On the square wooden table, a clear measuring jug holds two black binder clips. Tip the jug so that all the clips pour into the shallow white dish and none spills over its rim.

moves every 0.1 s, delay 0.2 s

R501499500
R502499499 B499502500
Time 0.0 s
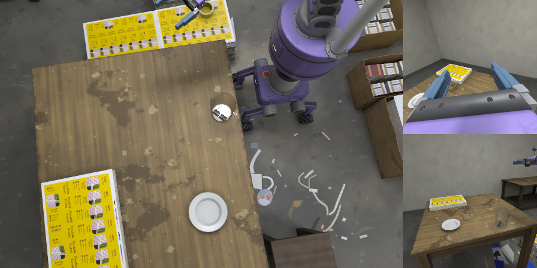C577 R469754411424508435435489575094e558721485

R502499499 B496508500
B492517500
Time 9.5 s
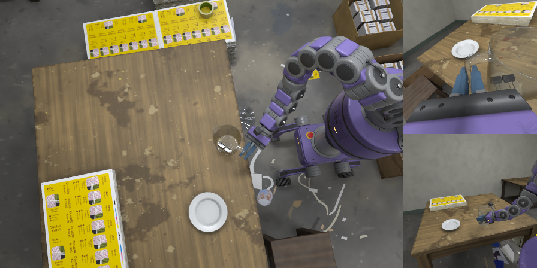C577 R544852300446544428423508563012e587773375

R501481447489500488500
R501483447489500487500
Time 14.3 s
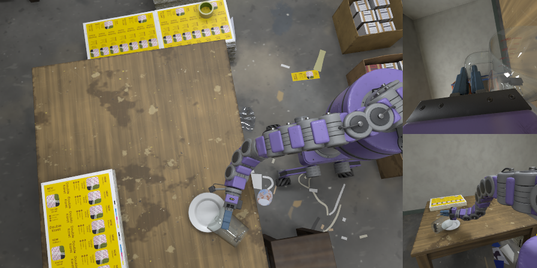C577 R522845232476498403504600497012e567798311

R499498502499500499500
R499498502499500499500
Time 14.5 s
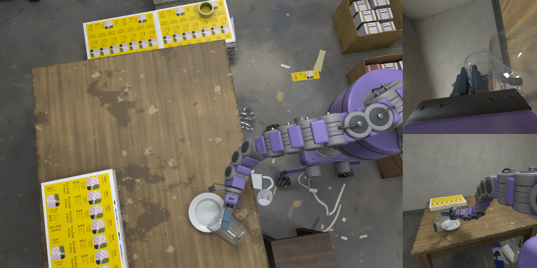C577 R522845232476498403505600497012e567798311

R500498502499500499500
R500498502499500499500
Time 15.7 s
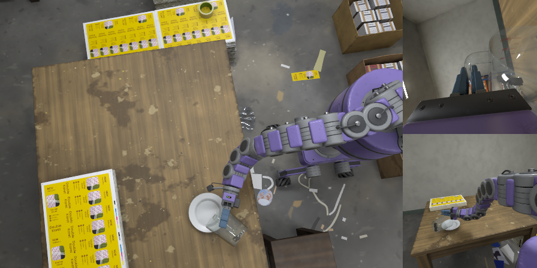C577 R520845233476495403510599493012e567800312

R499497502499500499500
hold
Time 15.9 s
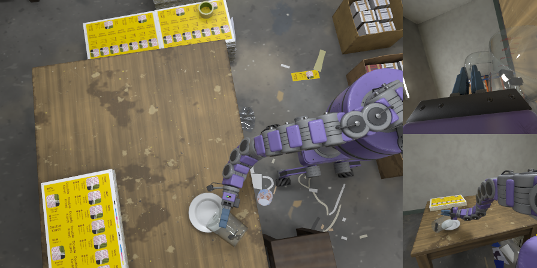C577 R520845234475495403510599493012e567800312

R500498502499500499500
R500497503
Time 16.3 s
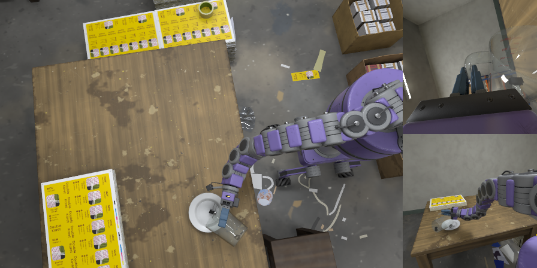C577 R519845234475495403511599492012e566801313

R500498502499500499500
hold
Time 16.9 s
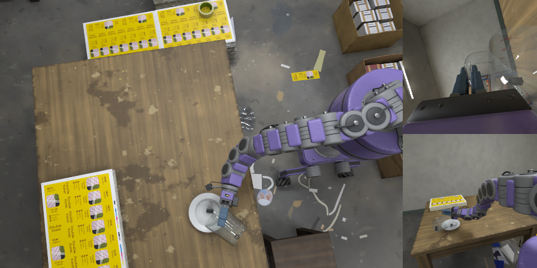C577 R518844235475494403513599490012e566802313

R500498503
R500498503499500499500
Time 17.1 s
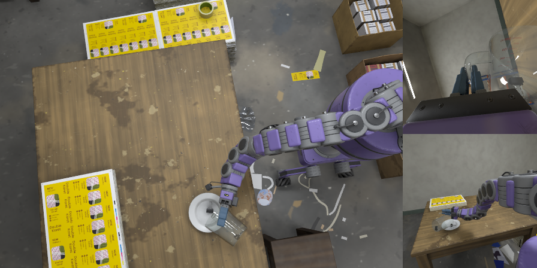C577 R518844235475493403513599489012e566802313

R500497503499500499500
R500498502499500499500
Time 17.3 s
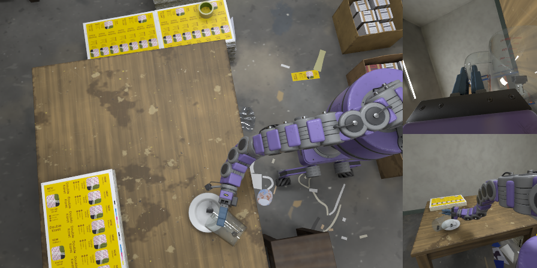C577 R518844235475493403514598489012e566802314

R499497502499500499500
R499498502499500499500
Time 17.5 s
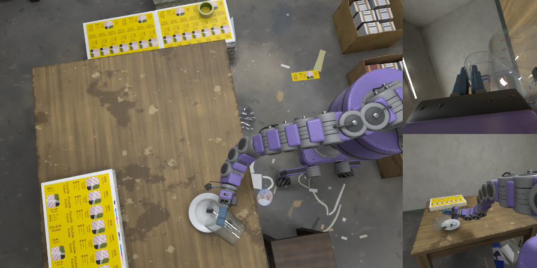C577 R518844235475492403515598489012e566803314

R500498503499500499500
R500498503499500499500
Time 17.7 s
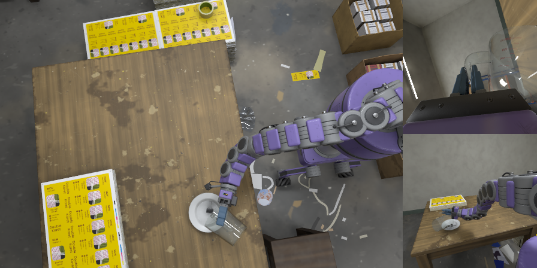C577 R517844235475492403516598488012e566803314

R499497502499500499500
R500497502499500499500
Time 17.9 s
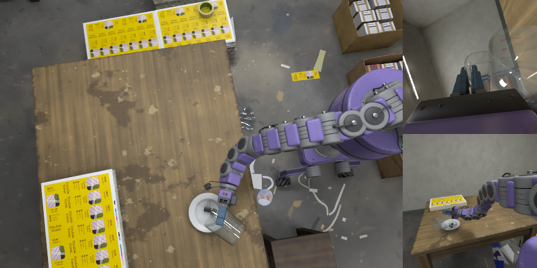C577 R517844236475492403517598487012e566803314

R500497502499500499500
hold
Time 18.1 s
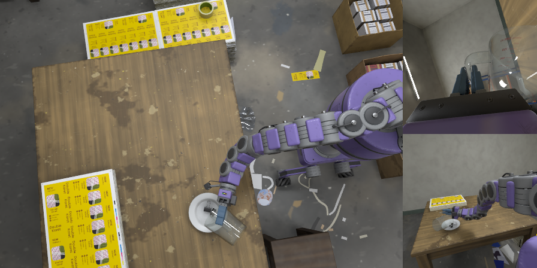C577 R517844236475492404517598487012e566803314

hold
R501498501
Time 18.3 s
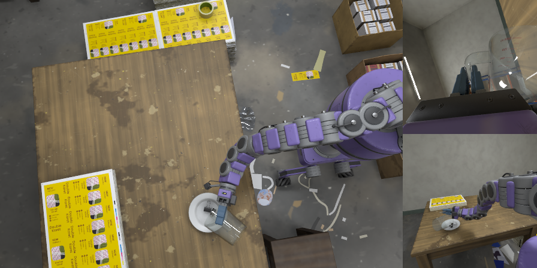C577 R516844236475491404518597487012e566804314

hold
hold
hold
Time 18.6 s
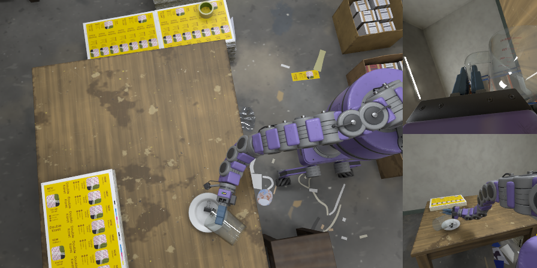C577 R516844236475491404518597487012e566804314

hold
R502497501
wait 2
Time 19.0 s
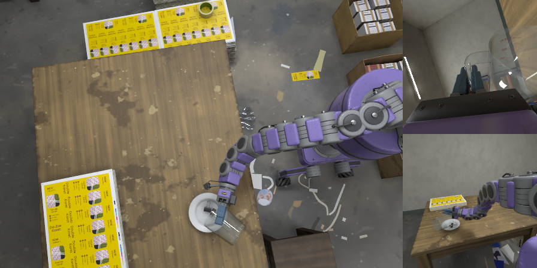C577 R516844236475491404518597487012e566803314

hold
R500492501499500499500
R499485502
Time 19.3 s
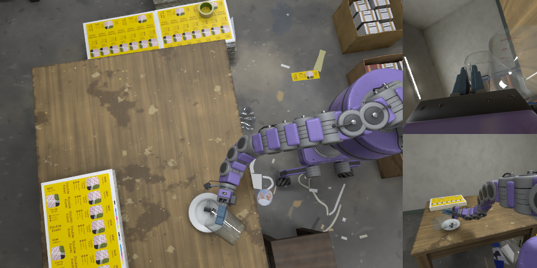C577 R517844236475491404518597487012e566803314

R500479502
R502476501500500501500
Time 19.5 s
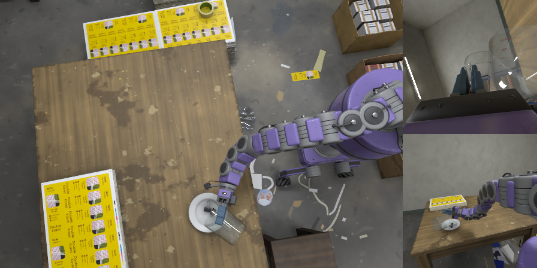C577 R516842236475491404519597486012e565801315

R508475495503500505500
R515479489507500510500
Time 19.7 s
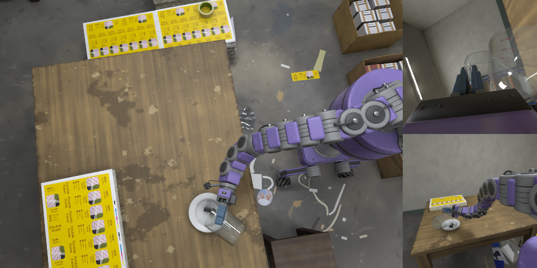C577 R516838236475491404519597486012e565796315

R520486485510500513500
R521494485511500514500
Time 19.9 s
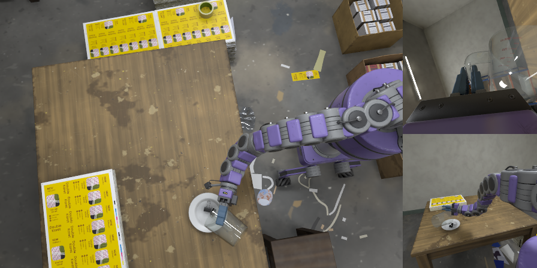C577 R518833235475493403514598489012e566789314

R522499484511499514500
R521502485511499514500
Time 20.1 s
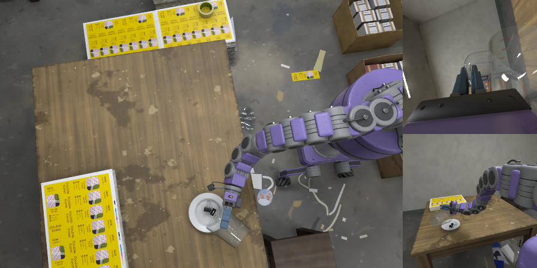C577 R523832232475498403504600497012e567783312

R520506486511500515500
R520506486511500515500
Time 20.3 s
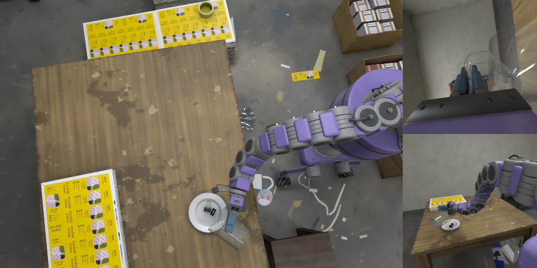C577 R527832228475504403493600506012e569779309

R519507485511499514500
R518508486511498514500
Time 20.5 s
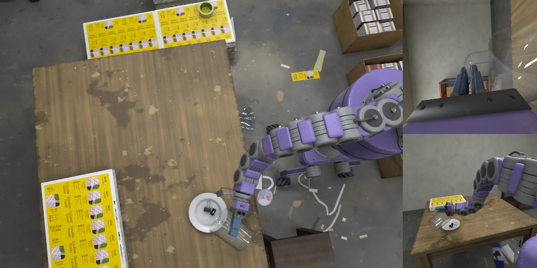C577 R531834225474509404482597514012e572777306

R518505488510496514500
R517501488510494514500
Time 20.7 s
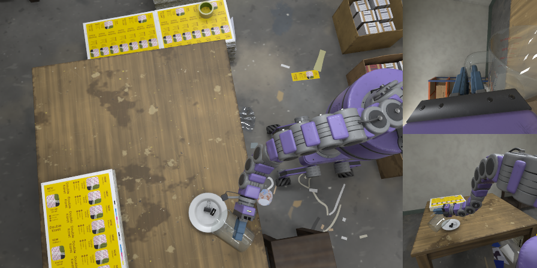C577 R535836222474514405471593522012e574775303

R515498488509491514500
R515497487508490513500
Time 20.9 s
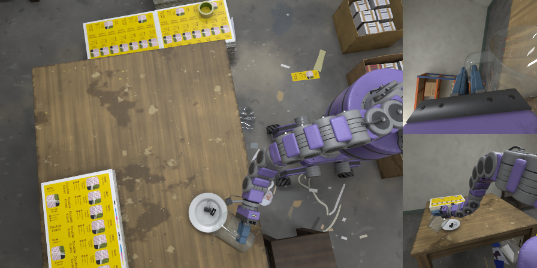C577 R539837219476519405461588528012e575773300

R515498488508490513500
R516500488507490514500
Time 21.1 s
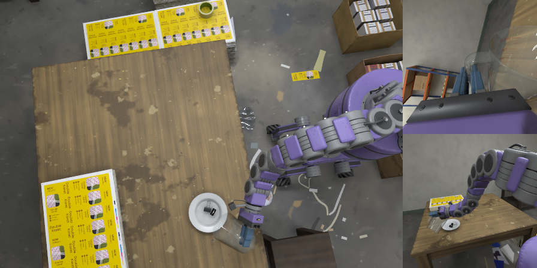C577 R542837216480523405450581530012e576771298

R515503489506490514500
R515505490506490514500
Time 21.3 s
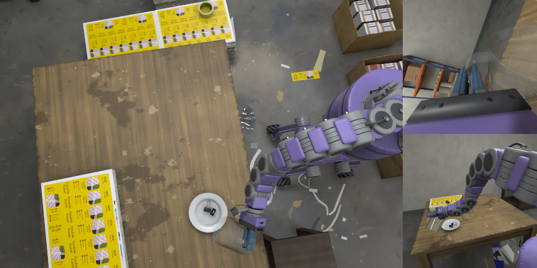C577 R545837213485527405440574530012e576769296

R515507491506490515500
R515508492505490515500
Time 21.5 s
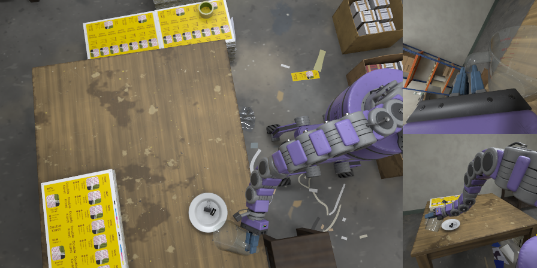C577 R548839210489530405430566529012e577769293

R513510493504490515500
R512512495504490516500
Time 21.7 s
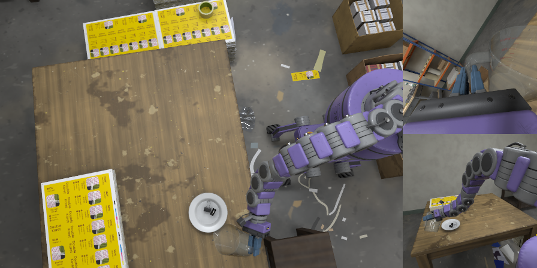C577 R551841208493533406421556525012e578770291

R512515497503491516500
R512517498502491515500
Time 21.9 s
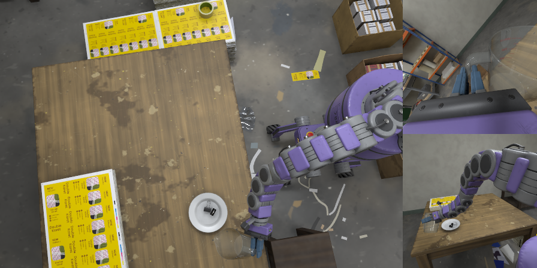C577 R554844206497535406414546520012e578771289

R512519500502490515500
R510520502502490516500
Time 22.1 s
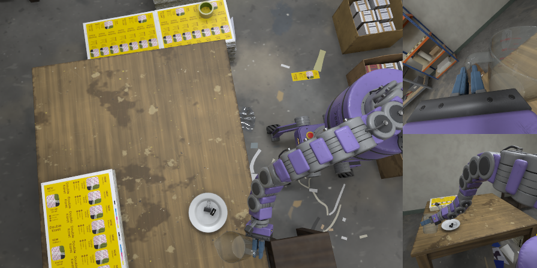C577 R556848205499537407408535515012e578774288

R508521503501490516500
R507521504500490516500
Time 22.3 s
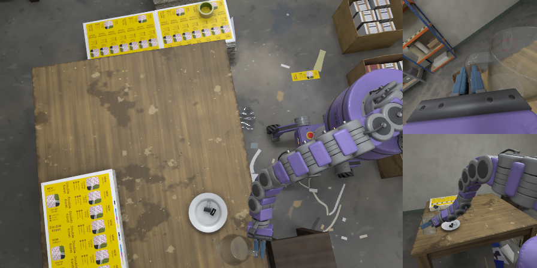C577 R558853205502538408403524508012e578778287

R505522505500491515500
R505524506500492513500
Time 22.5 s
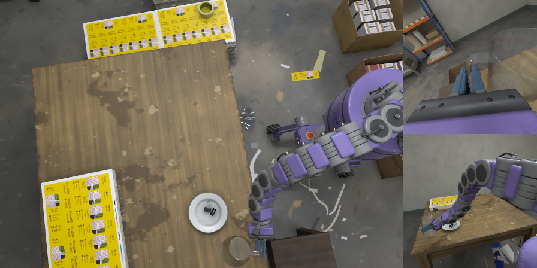C577 R560858206505539408401512500012e578783287

R504522504500494510500
R503519503500496506500
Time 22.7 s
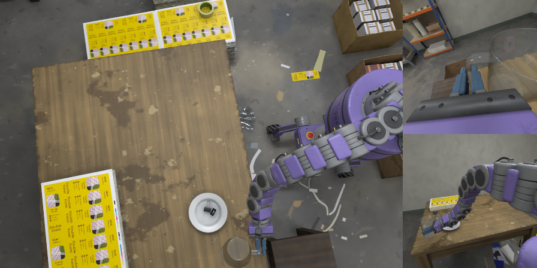C577 R561863206507540408400502493012e578788287

R502513503
R500507502
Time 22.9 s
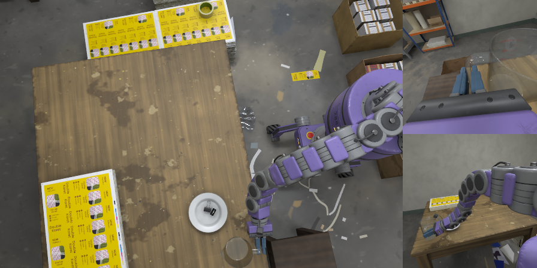C577 R561868207509540409401496489012e578792286

R501502501500500500500
hold
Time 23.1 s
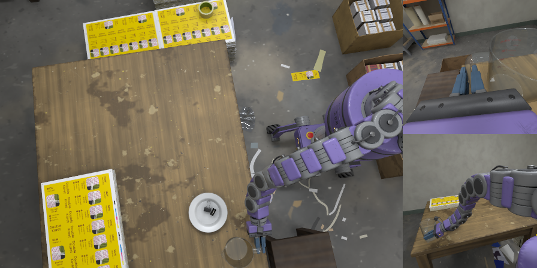C577 R561871207509540409401494488012e578794286

hold
R501498501500500500500
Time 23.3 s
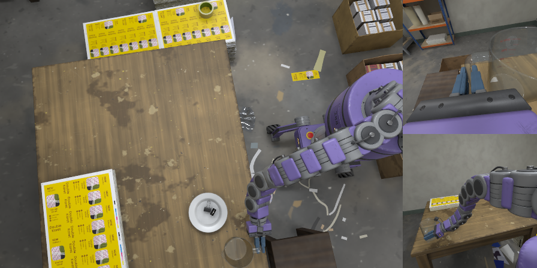C577 R561871207509540409401494488012e578794286

hold
hold
hold
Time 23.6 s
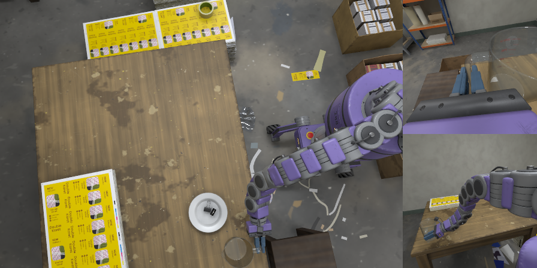C577 R561871207509540409401494488012e578794286

R501498501500500500524
hold
hold
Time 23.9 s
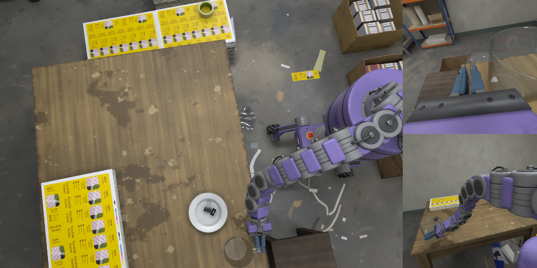C577 R561871207509540409401494488015e578794286

hold
hold
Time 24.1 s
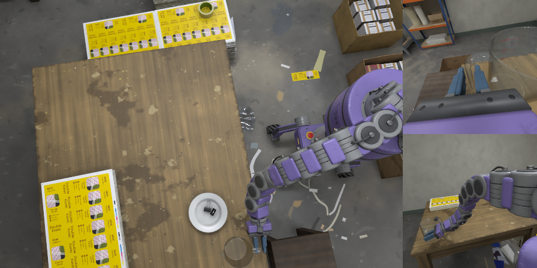C577 R561871207509540409401494488033e578794286

hold
R500497505
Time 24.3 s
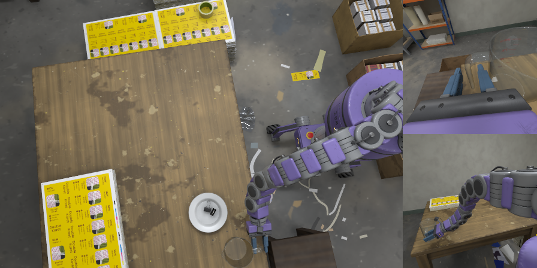C577 R561871207509540409401494488036e578794286

R500495514
R499490524
R497483533
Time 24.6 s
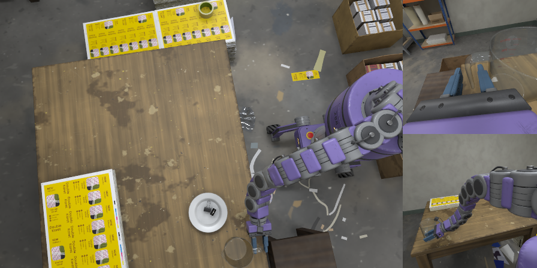C577 R561871209509540409401494488036e577793288

R496478539
R497475540500499499500
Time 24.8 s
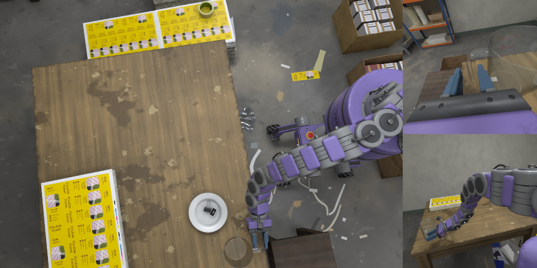C577 R561869214509540409401494488036e575789294

R496472536
R498474528
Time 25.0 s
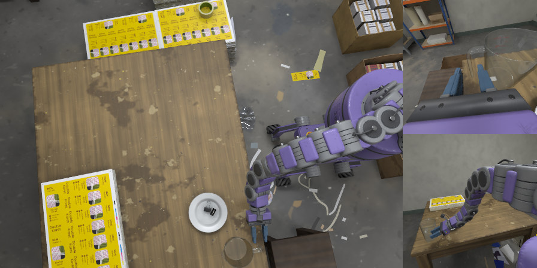C577 R560864223508540409401494488036e573783301

R498479518
R499488509
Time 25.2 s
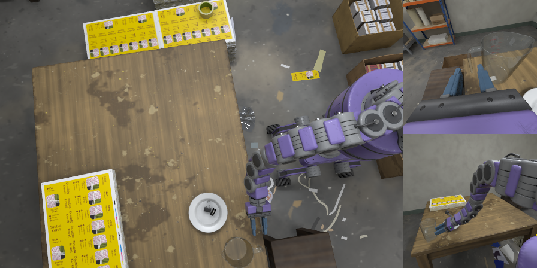C577 R559859230509540409401495488036e571778308

hold
hold
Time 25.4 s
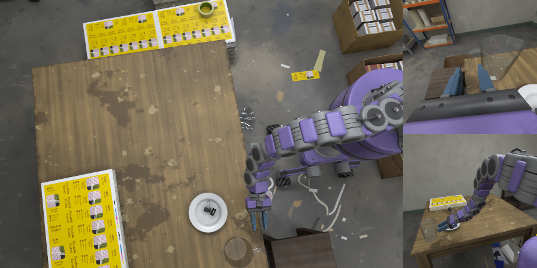C577 R559855233509540409401494488036e571775310

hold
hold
